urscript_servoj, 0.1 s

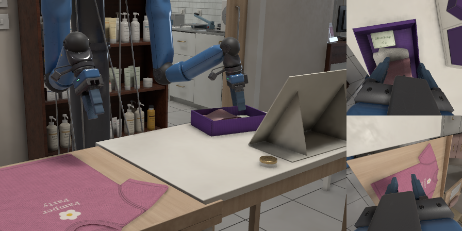R joints 11 -14 140 5 -97 -98, 413 -261 934, 50 -1 -87, 87 -1 50, 38. L joints 19 -1 121 -6 -110 36, 419 352 877, 14 14 -98, 84 -54 4, 78. Torso joints 666. Base. Camera 1555 -870 1272, -76 60 -26, 62 79 2
servoj([0.1947, -0.2435, 2.4503, 0.0911, -1.6892, -1.7176]) # right
rq_move(151) # right
servoj([0.3257, -0.0128, 2.1146, -0.0983, -1.9190, 0.6332]) # left
rq_move(44) # left
set_torso([0.666])
set_base([0.000, 0.000, 0.0000])

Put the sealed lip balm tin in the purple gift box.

servoj([0.1954, -0.2437, 2.4504, 0.0921, -1.6890, -1.7181]) # right
servoj([0.2453, -0.0095, 2.1191, -0.0933, -1.9153, 0.6024]) # left
set_base([0.000, 0.000, -0.0002])
